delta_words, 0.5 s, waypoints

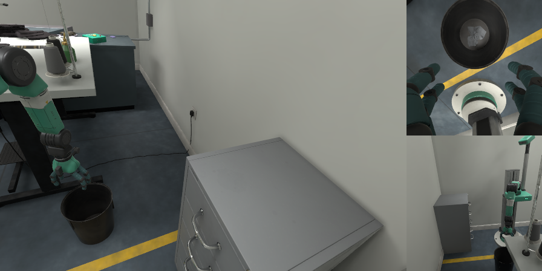R -483 775 616, 0 100 0, 100 0 -7, 105, tips 19 -61 147, 18 61 147, -18 60 147, -18 -60 147. Camera 1239, 8 58 81, 99 -13 0

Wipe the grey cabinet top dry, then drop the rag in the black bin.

R left 1 up 39 near 16 tipaway 0 open 1t500500500i500500500m500500500r500500500
